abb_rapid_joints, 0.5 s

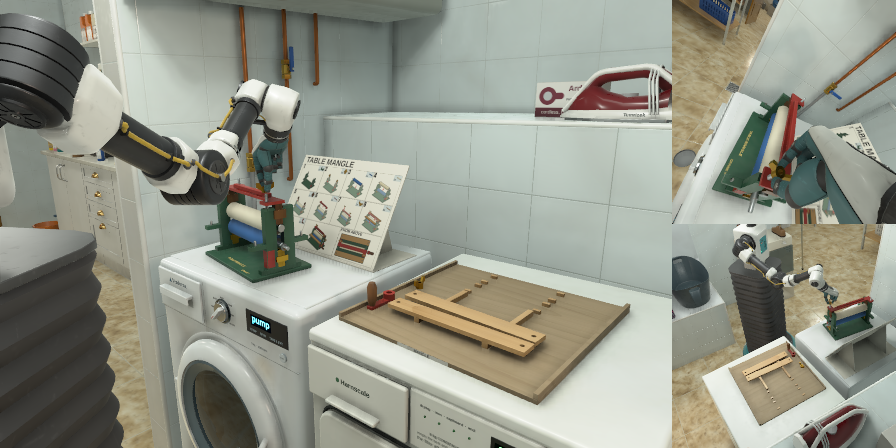R joints 55 5 67 27 -93 -35, 655 -201 1091, 0 0 -100, 77 64 0, 6, tips 16 32 124, 16 60 125, 7 45 63, -10 43 56, -22 42 51. Torso joints 443. Base. Camera -469 -641 1306, 94 22 -26, 22 -97 -2
MoveAbsJ [55.1,4.6,67.2,26.7,-92.5,-34.8], vmax, fine, tool0;
g_MoveTo 5.9;
Set_thumb [16.0,31.5,124.0];
Set_index [15.7,59.8,125.0];
Set_middle [6.7,44.9,63.5];
Set_ring [-10.2,43.0,56.3];
Set_little [-22.0,41.5,51.0];
Set_torso [443.5];
Set_base [0.0,0.0,0.0];

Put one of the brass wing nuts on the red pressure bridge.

MoveAbsJ [54.8,4.6,66.5,26.7,-91.6,-35.2], vmax, fine, tool0;
g_MoveTo 0.0;
Set_thumb [16.4,38.7,122.1];
Set_index [16.9,52.9,123.2];
Set_middle [6.6,44.8,64.2];
Set_ring [-10.1,43.0,56.5];
Set_little [-21.7,41.5,51.0];
Set_base [0.1,0.1,0.0];
